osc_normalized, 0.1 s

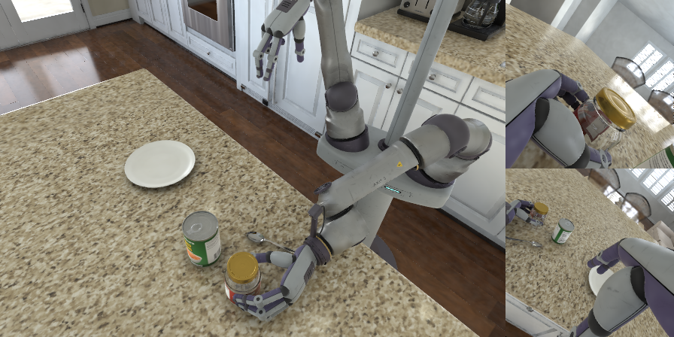R 396 -242 298, 0 0 -100, 98 -21 0, 106, tips 16 -12 136, 28 115 137, 6 116 138, -11 30 88. L 791 -63 49, 53 -81 -25, -84 -55 0, 64, tips 17 -9 137, 26 -90 138, 5 -90 138, -15 -90 134. Camera 1035 133 666, -58 -42 -70, -59 81 1

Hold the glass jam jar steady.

[0.000, 0.000, 0.000, 0.000, 0.000, 0.000, -1.00, 0.000, 0.000, 0.000, 0.000, 0.000, 0.000, 0.000, 0.000, 0.000, 0.000, 0.000, 0.000, 0.000, 0.000, 0.000, 0.000, 0.000, 0.000, 0.07, 0.000, 0.000, 0.000, 0.000, 0.000, 0.000, 0.000, 0.000, 0.000, 0.000, 0.000, 0.000]
